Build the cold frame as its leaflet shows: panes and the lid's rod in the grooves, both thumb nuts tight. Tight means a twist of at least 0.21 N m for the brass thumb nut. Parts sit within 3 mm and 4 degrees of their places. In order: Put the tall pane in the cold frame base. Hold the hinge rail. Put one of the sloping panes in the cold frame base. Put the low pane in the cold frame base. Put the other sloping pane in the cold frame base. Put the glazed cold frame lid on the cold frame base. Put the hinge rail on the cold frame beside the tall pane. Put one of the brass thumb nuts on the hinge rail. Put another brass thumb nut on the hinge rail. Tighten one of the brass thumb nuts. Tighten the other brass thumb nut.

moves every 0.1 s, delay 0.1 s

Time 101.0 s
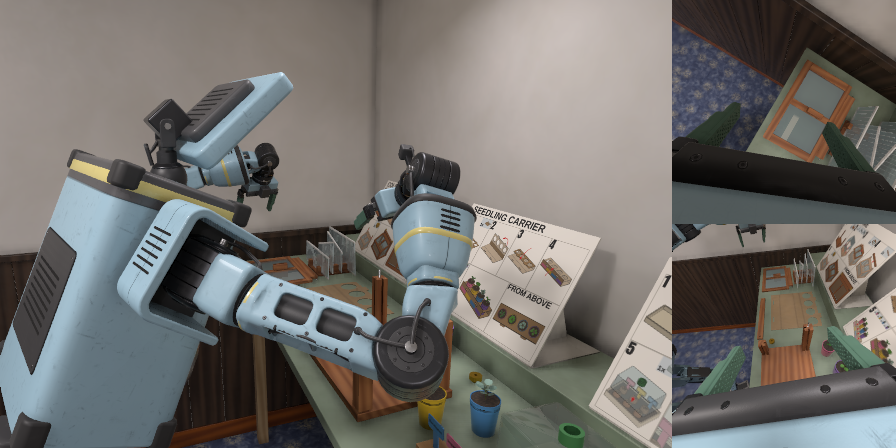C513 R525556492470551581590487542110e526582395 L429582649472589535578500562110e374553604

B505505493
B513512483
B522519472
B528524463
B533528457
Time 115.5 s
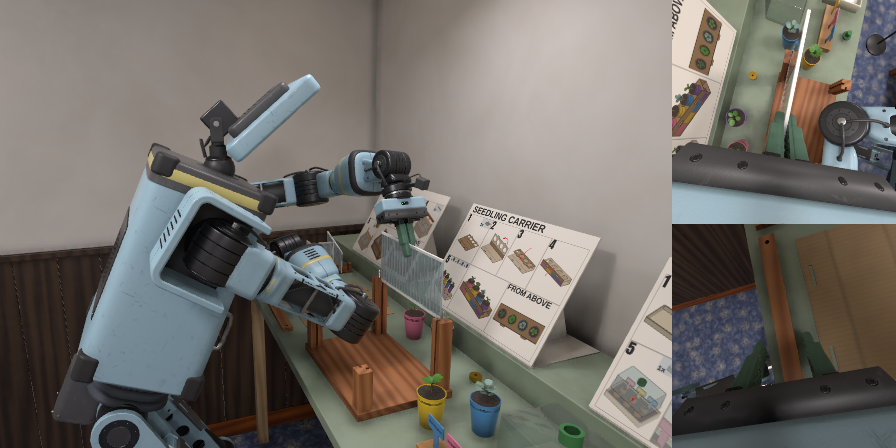C513 R456635577481586548593501536048e509607488 L543579504518588456407500463003e482553582

hold
hold
R498500505 L500507500
R496501512 L500516500
R494503520 L500527500
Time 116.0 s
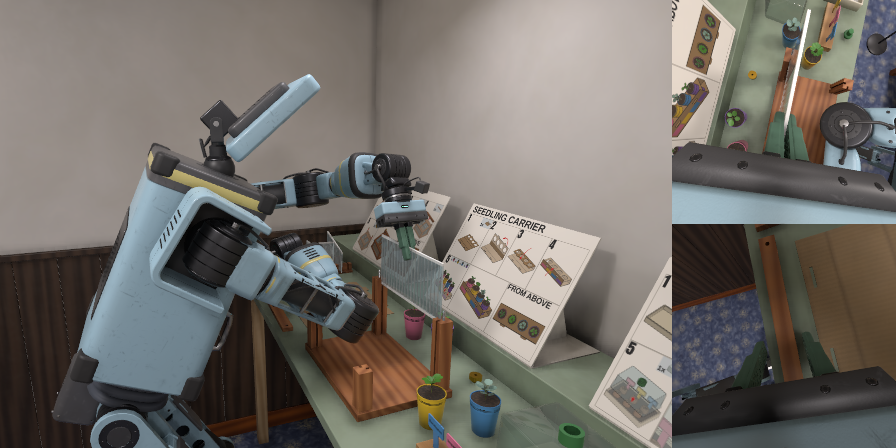C513 R456635579481586548593501536048e509607489 L543582504518588456407500463003e482554583

R493504524500501500500 L500534500
R493505522 L500538500
R494507516 L500539500
R497513509 L500539499
R499518503500500499500 L500538499
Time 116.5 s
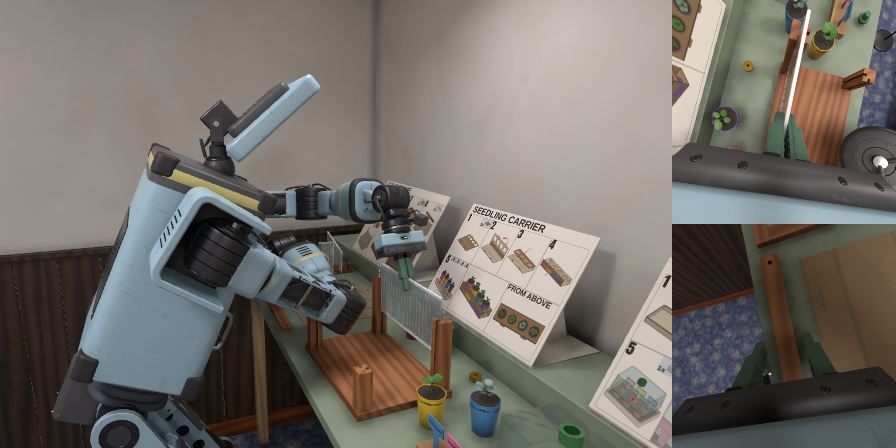C513 R452639589481586548594501535048e503607498 L543601504518588456407500463003e482564585

R500518500 L500533499
R500513499 L500527499
R500507500 L500518499
R500502500 L500511499
hold
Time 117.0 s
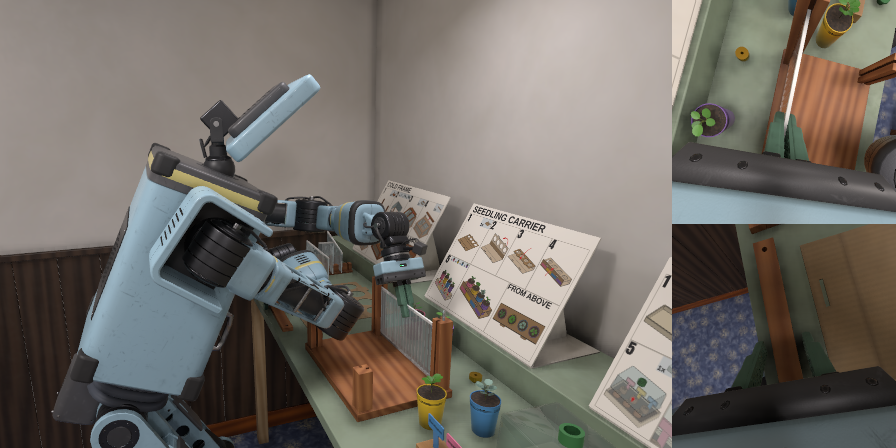C513 R452646589482586548594500535048e501610497 L543616504518588457407500462003e481573585

hold
R500500500500500500460 L500502500500500500516
R500500500500500500460
R500500500500500500461
L500499500
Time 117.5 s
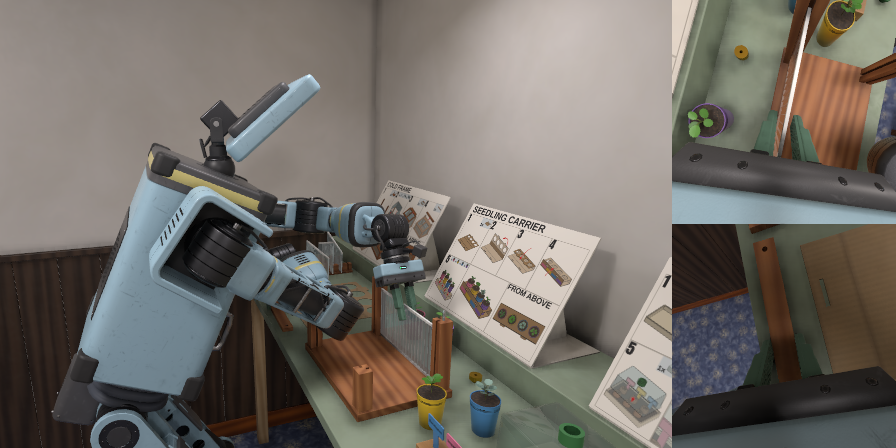C513 R452646589482586548594500535029e501610497 L543617504518588457407500463019e481574585

hold
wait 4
L501492500
L501483500
L500470501
L498461504
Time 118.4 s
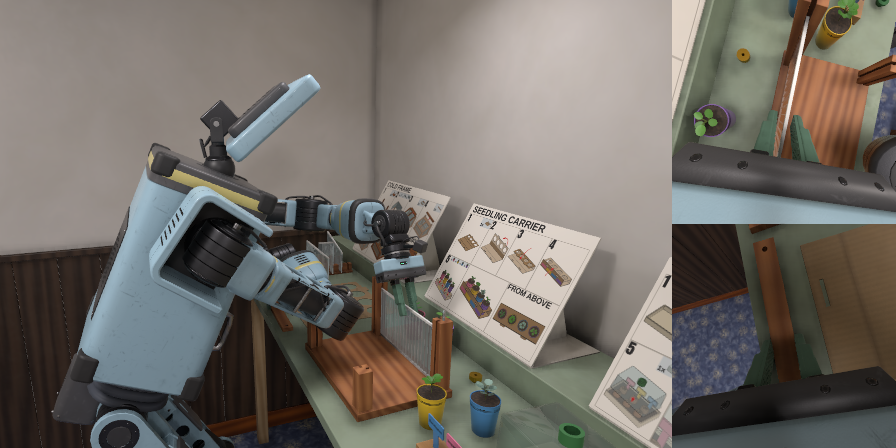C513 R452646589482586548594500535029e501610497 L544613504518588457407501462019e482572585

L497458512
L494462522
L491473535
R500499500 L489484545
R500492500 L487494550501501501500
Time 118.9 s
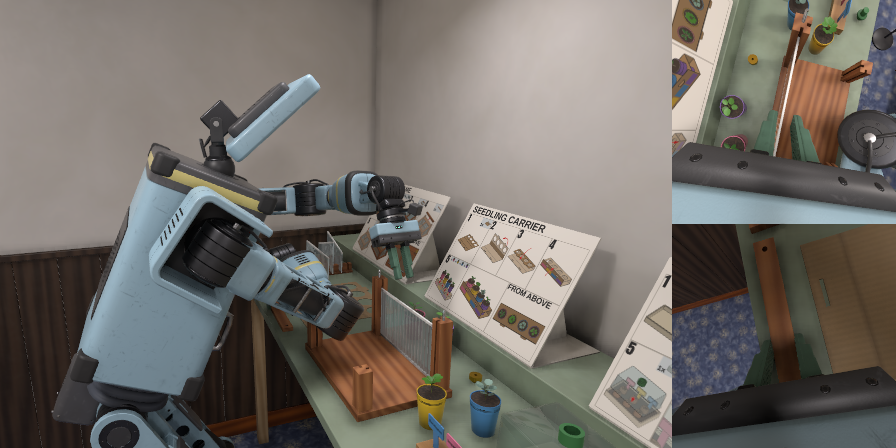C513 R452646589482586548594500535029e501610497 L540593514518588457407501462019e480562594

R501482500 L486501552
R502470499 L487505551
R504460496 L487505551
R509454490 L486505552
R516453483 L486504552501500501500
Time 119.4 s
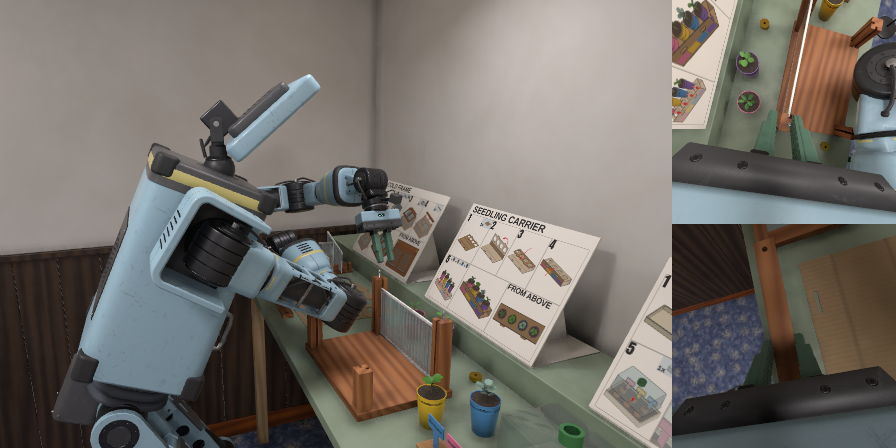C513 R453633589482586548594500535029e504605499 L532593541518589457407501463019e469565617

R523459475 L486504552
R529468469 L487504551
R535477465 L487504552
R537484463 L487504551501501501500
R538489461 L487504552e470498524
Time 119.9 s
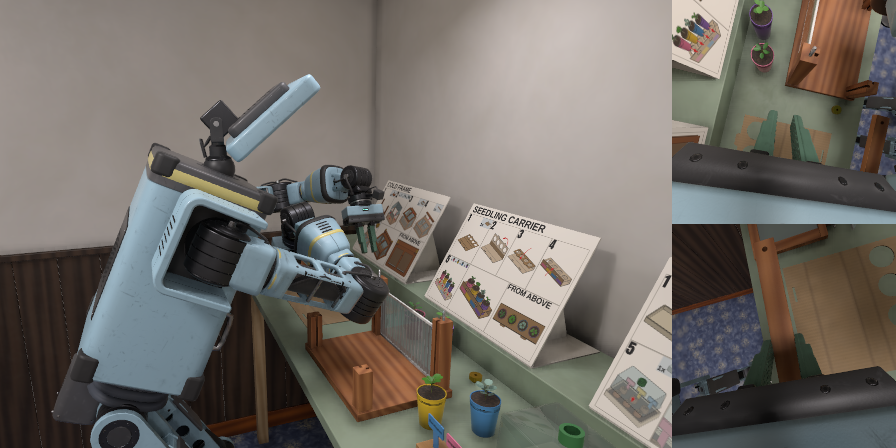C513 R467613575482586548594500535029e516596489 L524595570517589458407501463019e452568634

R539492460 L487504551e470498522
R539493460 L486504552
R539492460 L486504552501500501500
R538492461 L487503551
R538492460 L487503552
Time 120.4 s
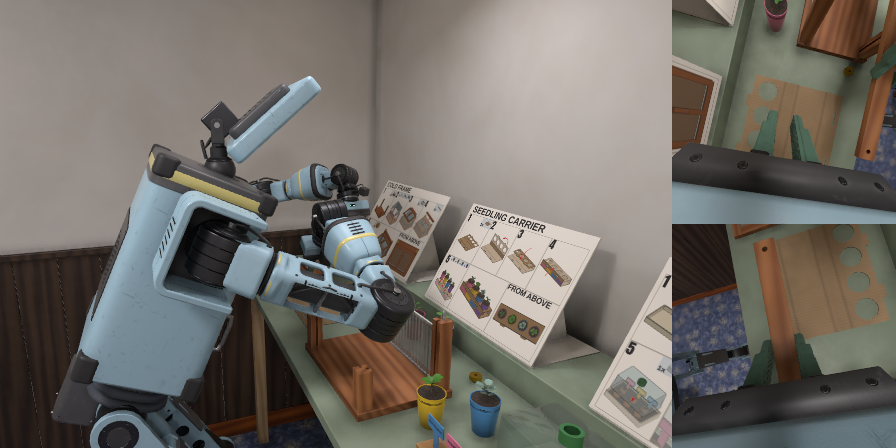C513 R488608555482586548594500535029e525595464 L515597598516590459407500463019e435568645

R537492459 L487504552
R536493459 L487504551
R535492458 L487504552501500501500
R534492458 L487504551
R533492456 L487504552
